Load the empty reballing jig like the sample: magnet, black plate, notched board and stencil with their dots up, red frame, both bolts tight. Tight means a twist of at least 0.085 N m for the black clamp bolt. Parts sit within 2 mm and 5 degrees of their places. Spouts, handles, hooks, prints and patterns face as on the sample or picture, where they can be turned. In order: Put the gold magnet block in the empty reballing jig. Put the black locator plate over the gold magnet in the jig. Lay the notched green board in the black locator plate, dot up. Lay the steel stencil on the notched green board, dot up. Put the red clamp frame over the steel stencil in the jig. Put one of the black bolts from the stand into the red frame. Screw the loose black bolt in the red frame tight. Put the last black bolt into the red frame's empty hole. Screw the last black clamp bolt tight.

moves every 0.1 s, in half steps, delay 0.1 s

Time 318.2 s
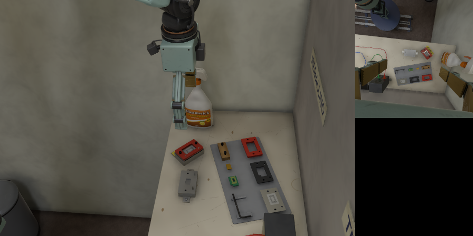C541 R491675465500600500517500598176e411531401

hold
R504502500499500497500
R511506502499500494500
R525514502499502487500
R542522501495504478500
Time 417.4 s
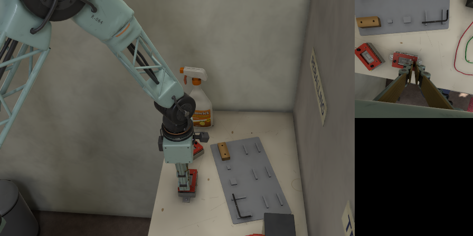C541 R484742448500600500470500405007e438554415

R500500500500582500500
R500500500500582500500
R498500499500582500500
R498500499500582500500
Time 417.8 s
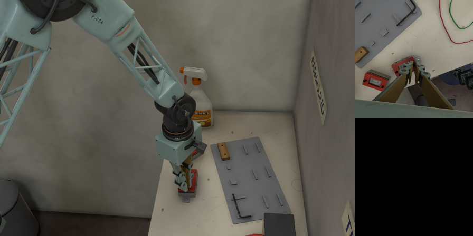C541 R484742448500600500426500433007e438554415

R498500499500582500500
R498500499500582500500
R498500499500582500500
R498500499500582500500
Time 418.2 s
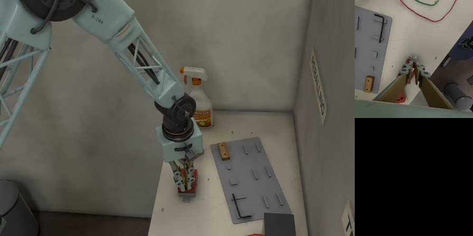C541 R484742448500600500400500494007e438554415

R498500499500582500500
R498500499500582500500
R498500499500582500500
R498500499500582500500
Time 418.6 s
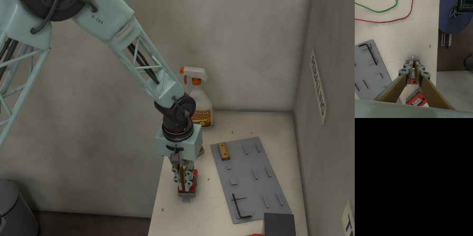C541 R484742448500600500411500546007e438554415

R497500498500582500500
R498500499500582500500
R497500498500582500500
R497500498502580501500
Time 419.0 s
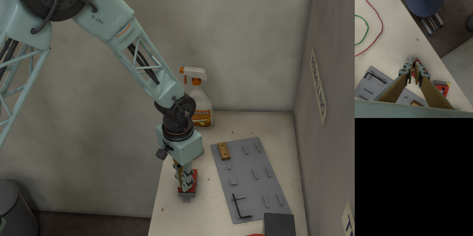C541 R484742448501600499453501588007e438554415

R497500498502582501500
R497500501499582502500
R497500501499582502500
R497500501500582500500
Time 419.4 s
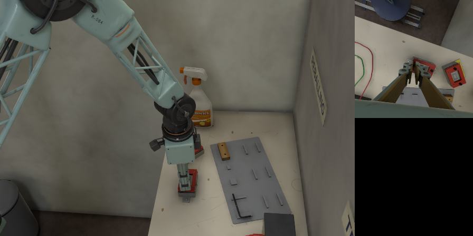C541 R484742448500600500511500599007e438554415

R497500501500582500500
R497500501502582501500
R497500501502582501500
R497500501500582500500
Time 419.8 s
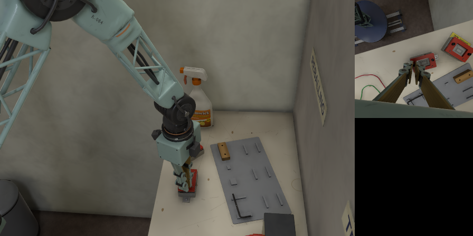C541 R484742448501600500571500570007e438554415

R497500501499582502500
R497500501502582501500
R497500501502582501500
R497500501502580501500
